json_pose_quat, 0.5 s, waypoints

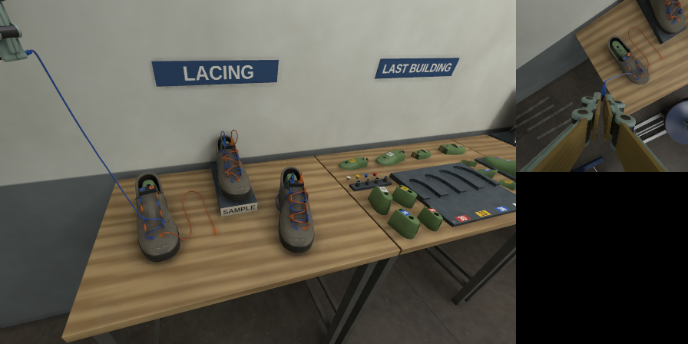R 857 460 523, 10 5 -99, -63 -77 -10, 5. Camera 305 176 585, 79 -25 -56, -28 -96 3
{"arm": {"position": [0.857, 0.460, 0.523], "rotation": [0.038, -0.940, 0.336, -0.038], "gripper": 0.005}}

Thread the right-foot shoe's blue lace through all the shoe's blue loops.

{"arm": {"position": [0.840, 0.454, 0.407], "rotation": [0.030, -0.972, 0.231, -0.026], "gripper": 0.000}}
